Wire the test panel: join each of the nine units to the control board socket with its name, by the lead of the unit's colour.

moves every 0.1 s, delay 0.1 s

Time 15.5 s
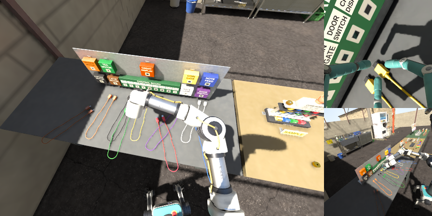C563 R477679365515571569485571431029t500479700i518510700m482510700e551622286

R498511502
R499507500
Ri500502500
Rm499503501
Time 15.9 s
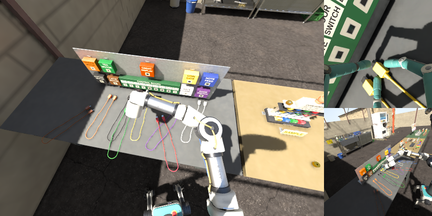C562 R476683366515570569485571431027t500479700i518507699m483508699e550623287

Ri500505501m498504501
Ri500506501m498506501
hold
R500502500t500506500i496502501m503501501
R500500499i496501501
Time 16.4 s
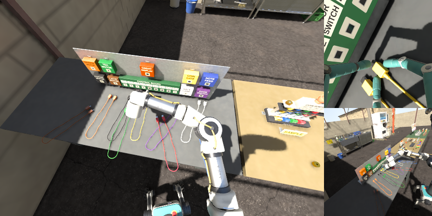C562 R476683367515570569485571431026t500480700i518507699m483507698e550624288

R500499499t500506500i496501501
R501498499t500506500i495501501m504501501
Rt500506500i495500501m504500501
Rt500506500i499502500m501502500
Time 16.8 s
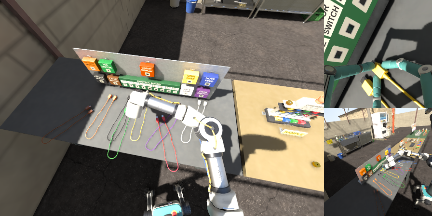C562 R476682366515571569485571431015t500489700i514506700m485506700e550623287

Rt500501499i497500499m503501499
Rt500507497i489495496m511496496
R499494497t500513494i481490492m520490492
R498485494501500500500t500517493i475487489m525487489
R497472488504499500500m525488489
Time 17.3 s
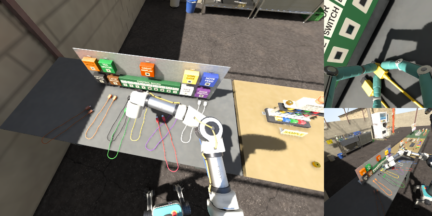C563 R477682366515571569485571431010t500494698i512505699m487505699e550622286

R496461481508497499500t500512496i475489489m525488489e506478494
R496458482510496498500t500511496m526488489e506476493
R497461491509496498500m526489489
R500472504i474489489
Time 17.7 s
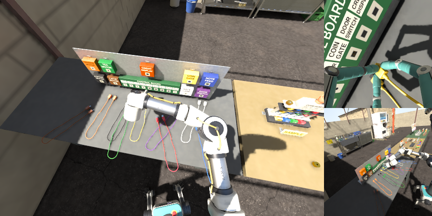C562 R475670362513564576488577437008t500495697i512505699m487505699e552615285

R502485514502499499500
R503493514
R501497509
R500499503t500510497i473490489m527490489
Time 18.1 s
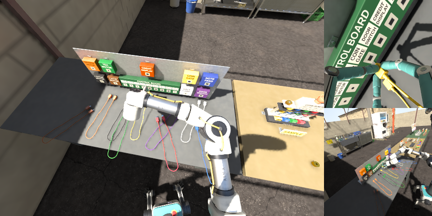C563 R476665366513562577490578439008t500495697i512505699m487505699e553614285

hold
hold
Ri474491489m526491490
hold
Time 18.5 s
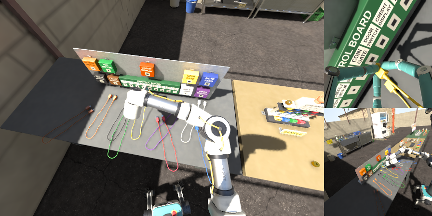C563 R476665367513562577490579439008t500495697i512505699m487506699e553614285

R500500501501502500500
R501502504502503500500
R501502505t500508497i473492489m527491489
R501501506501502500500
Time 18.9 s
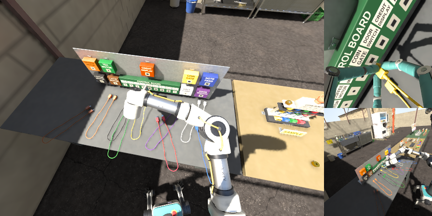C563 R476665368514561578488579440008t500496697i512506699m487506699e552615285

R500499505
R500499505
R500499505
R501498505
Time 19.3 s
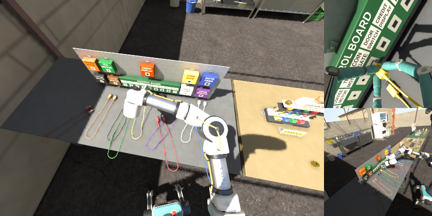C563 R477666370515561578488579441008t500496697i512506699m487506699e551615285

R502498505i473492489m528492489
R502499506
R503500507t500506498i473492489
R503500508
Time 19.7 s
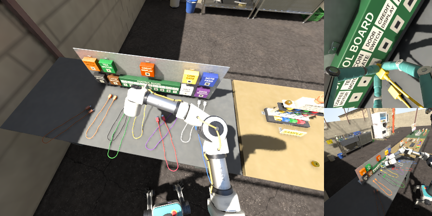C562 R477666371515561578488579440008t500497697i512507699m487508699e551616285

R503500508i472492489
R504499508t500505499
R504500508t500504499
hold
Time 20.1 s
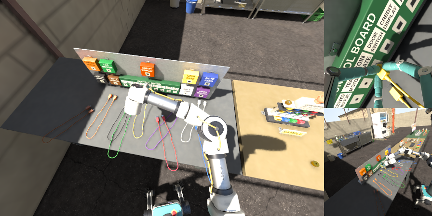C562 R478666373515561578488579440009t500498697i512509699m487509699e551616286

hold
Rt500502499i472490488m528489488
hold
Rt500502500
R502500504t500501500i485495495m515495495
R501500502t500501500i500500501m500500501
R500499500t500499500i501500500m499500500
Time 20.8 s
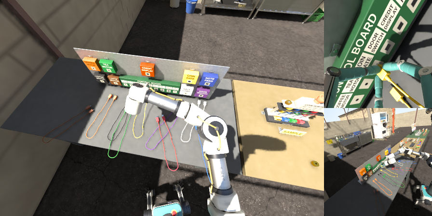C562 R478666373515561578488579440010t500498697i512510699m487510699e551616286

R499500499t500498500i501500500m499500500
R499499497t500496500i501501499m499501499
Rt500496500i502502500m499501500
R498500495503499499500t500484502i507504500m493504500
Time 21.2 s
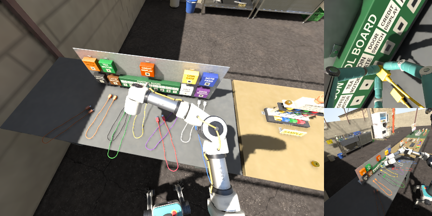C562 R478666373515561578487579440014t500496696i514510699m484511699e551616285

R497503490508499498500t500485502i506502500m494503500
R496507485512499497500t500488502i503500500m496501500
R495509481516499497500i499498500m501498500
R496509481516498497500i499498500m503498500
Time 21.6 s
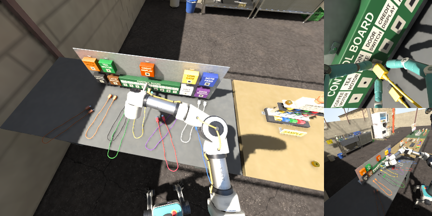C563 R477667370516553583490585448033t500480699i520512699m478513699e551616285

R496509483515498497500m503498500
R497506487512499497500
hold
hold
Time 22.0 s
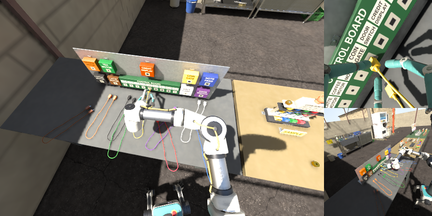C563 R476669366515538591493592462030t500479699i519511699m481511699e550616285

hold
hold
hold
R499500498505500499500t500504500i496498500m504497500
R500501497511500498500e490503500
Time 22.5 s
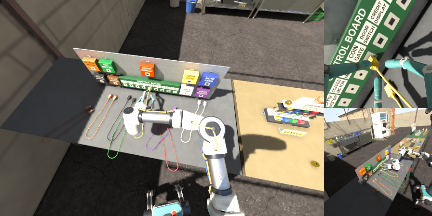C563 R476669365516537592494593464030t500479699i519511699m482511699e549616285

R500503497516500497500i496498500m504498500
R500502497516500497500t500504500i496498500m504498500e484500498
R500501498512500498500i496498500m504498500e485497497
Rt500504500i496498500m504498500e488493496
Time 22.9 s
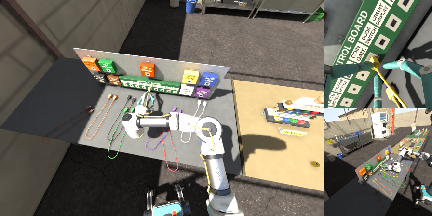C563 R476669365517521596496598479018t500485699i513508699m487508699e545615284

Rt500504500i496498500m504498500
Ri496498500m504498500
R499498500t500504500i496498500m504497500
Rt500504500i496498500m504497500
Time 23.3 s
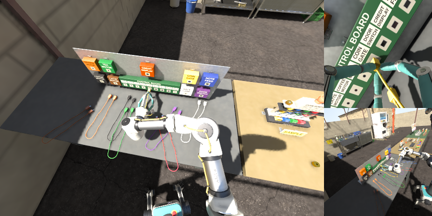C562 R476668365517518597497598483007t500489699i509505699m492505699e543613283

R500498500t500499500i496497500m504497500
R500498500i496497500m500499499
R500497501t500503499i497498498m505497498
R500496502t500509498i492495496m510494496
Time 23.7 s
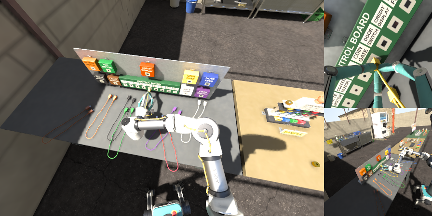C562 R476668365517518597497598482005t500489699i506503700m493504700e543613283

R500496503t500510497i491495495m512494495
R502498505t500510497i489493495m513492495
R503499507t500510496i488492494m514491494
R504499509t500511496i487491494m515490493
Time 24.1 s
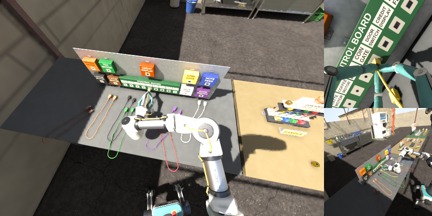C562 R476668366516518597497598482002t500492699i505504699m494505699e544613284

R505499511
R505500513
R506500514
R505500513
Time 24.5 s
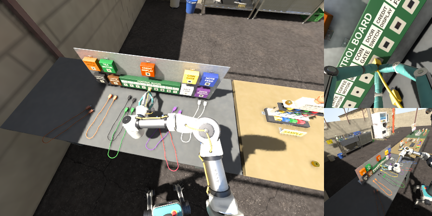C562 R477668368516518597497598482002t500492698i505505698m494505699e545614284

hold
hold
hold
R503500508t500508497i489492495m512491495
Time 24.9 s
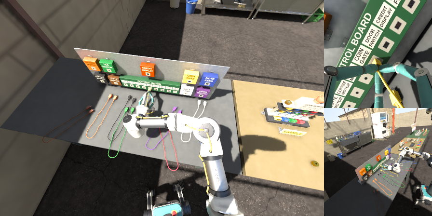C562 R477668369516518597497598482002t500493698i505505698m494505698e545614285

R501500503t500499500i499497499m502497499
R500500501t500489502i509503501m491503501
R500499499t500487502i513506501m487506501
R500498499t500486502i514507501m486506501
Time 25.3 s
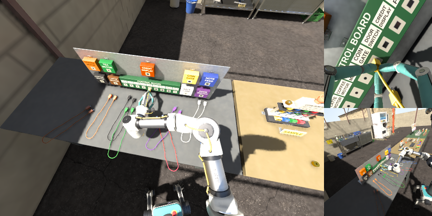C562 R477668368517518597497598482009t500487699i509506698m492505698e545614284

R499496497t500494500i507504500m487507502
R497489493498501500500t500499500i502501501m497502501
R498481487496502501500m501500500
R508474479493504502500e511483495
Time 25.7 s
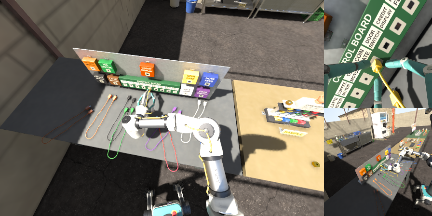C563 R476666366517520596496598481032t500478700i519511700m480512700e544612283

R521473471490505504500m502499500e524478494
R538479467488506504500
R549488465486507505500
R557495466486508504500
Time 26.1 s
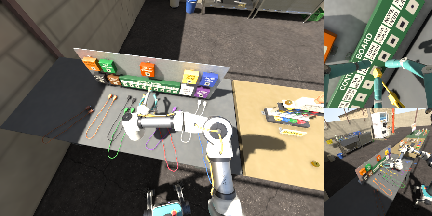C562 R487660356522532592491595469030t500478700i519511700m482511700e555605282

R559497466486508505500
R560497465486508505500e556495492
R560497465485508505500e557496490
R560498466485509504500
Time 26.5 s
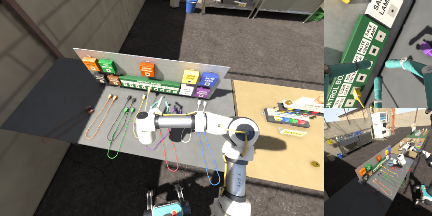C562 R507660344527548583482588455030t500478700i519511700m482511700e574602278

R558499467485508504500
R552509471486508504500
R544520477487507504500
R529530487489507503500e525516499
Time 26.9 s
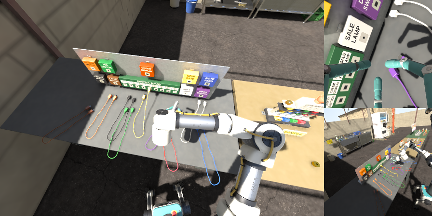C562 R526664334531562572473578444030t500478700i519511700m482511700e591604275

R515533495490506503500
R504530500492504502500
R500523501494503502500
R500514500
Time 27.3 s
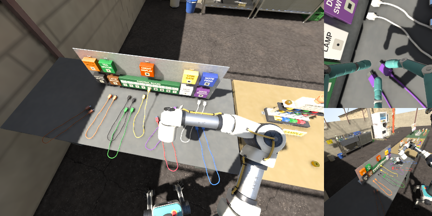C562 R530675333533570563468571438030t500478700i519511700m482511700e593609276

hold
R499501499
hold
hold
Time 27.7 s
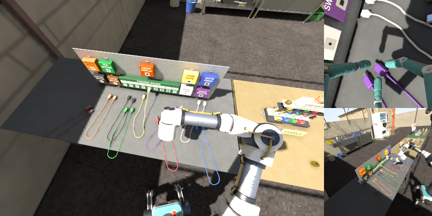C562 R530677333533571562467570437030t500478700i519511700m482511700e593610276

hold
R499501504500499500500
R499505509501498499500
R500511511
R499514510501498500500
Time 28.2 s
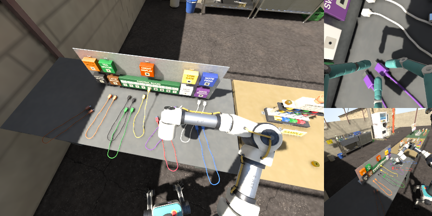C562 R530678335532571563468571437030t500478700i519511700m482511700e593611277

R499514505
R500511502500499500500
R500506500
R499502499
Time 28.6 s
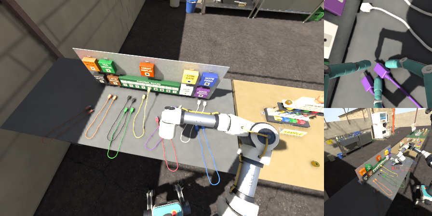C562 R530682337531571564469571437029t500478700i519510700m482510699e593614278

Ri500501500
hold
Ri500502500
Ri500503500m499503501
Rt500505500i495500500m504499500
hold
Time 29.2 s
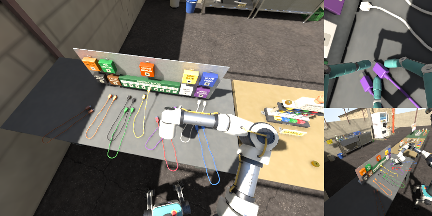C562 R530683337531570564469571437027t500480700i518509699m483509699e593614278

Rt500505500i496499500m504499500
Rt500505500i496499501m504499501
Rt500505500
Rt500505500i500502500m500502500
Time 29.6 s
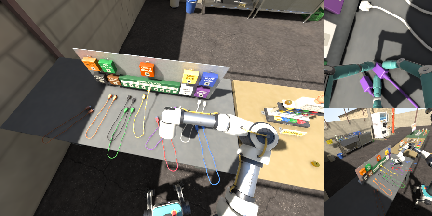C562 R530683337531571564469571437016t500487700i514507700m486506700e593614278

Rt500505500
Rt500505500
Rt500501500i497500500m503500500
Rt500506497i489495497m511495497
hold
Rt500508497i489494496m512494496
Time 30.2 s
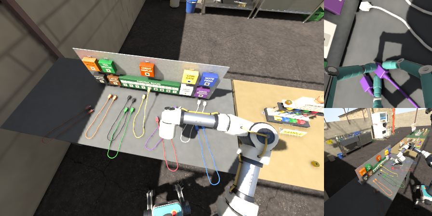C562 R530683337531571564469571437012t500492699i513506699m487506699e593614278

Ri487494496m513494496
Rt500508497i486494495m514494495
Rt500509497i484493494m516493494
Rt500510497i483493494m517493494
R499493499t500511496i482492493m519492493
R499484499t500512496i480491492m520491492
R499469499501498500500i478491491m521491491e504488493
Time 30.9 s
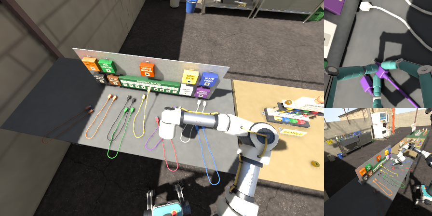C563 R530682337531571563469571436009t500495698i513506699m487506699e593613277

R499454499502496500500t500511496i477490490m523490490e509480488
R489449503503493499500t500512495i475489489m525489489
R472453510504491499500
R454467519504490498500
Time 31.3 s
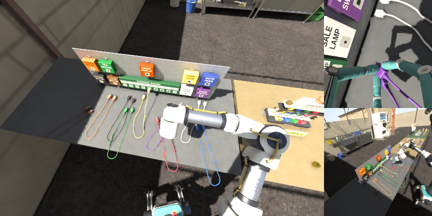C562 R526666337527569567474573437008t500496697i513506699m488506699e593605273

R441481524504490498500
R436493526504490498500t500510496i474489489m526489489
R434498527505490499500e452503515
R436499527505490499500e452503512
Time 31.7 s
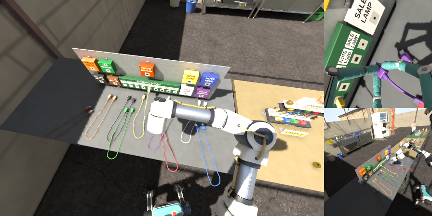C563 R506661346521565573483576437008t500496697i513506699m488506699e578604278

R440500527505490499500t500510497i474490489m526490489
R451502528504492499500
R466505530
R482506530502497500500
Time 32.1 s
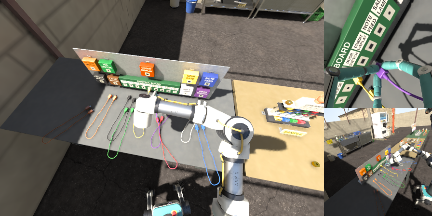C562 R489663357515562577489578439008t500496698i513506699m488506699e564606282

R494505526i474491489m527491488
R500504518
R501502509
Rt500509497i474492489m526491489
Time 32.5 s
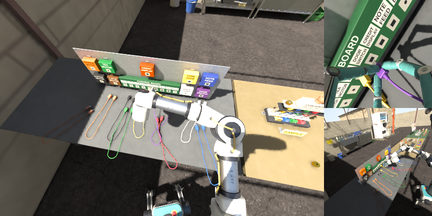C563 R487664364514561578490579439008t500496697i513506699m488507699e562609283

hold
hold
R500500501500499501500
R501501503500499502500
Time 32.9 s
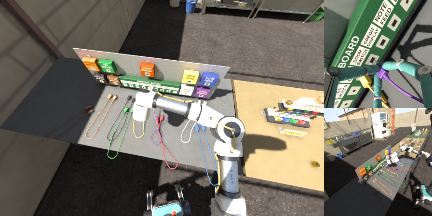C563 R487665365514561578490579440008t500496698i513507699m488507699e563609283

R501501505t500508497i473492489m527492489
R501500505
R500499505
R500498505
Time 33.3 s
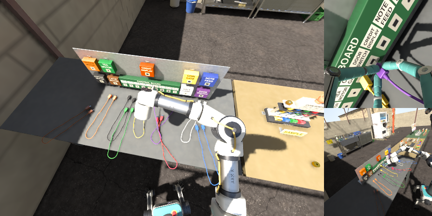C563 R488665367512562578489579439008t500496697i513507699m488507699e564610283

R501498505t500507498
R501498505
R501499505
R502499506
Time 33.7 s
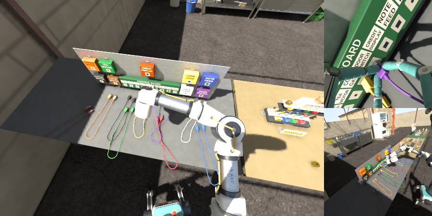C562 R488665368512562578489579439009t500497698i513508699m488507699e564611284

R502500507
R503499508
R503499508t500505498m528491488
R503500509
